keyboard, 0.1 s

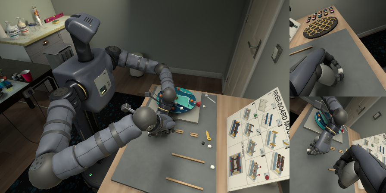R 36 556 422, 0 100 0, 62 0 78, 0, tips 21 44 80, 17 48 124, 6 44 75, -10 40 66, -23 39 60. L -5 700 542, -32 94 7, 21 0 98, 5, tips 16 -32 124, 16 -59 125, 7 -44 65, -10 -41 58, -21 -41 53. Base. Camera 742, -3 64 77, 100 5 0

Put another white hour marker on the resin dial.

L> r1 k1 l4 x5
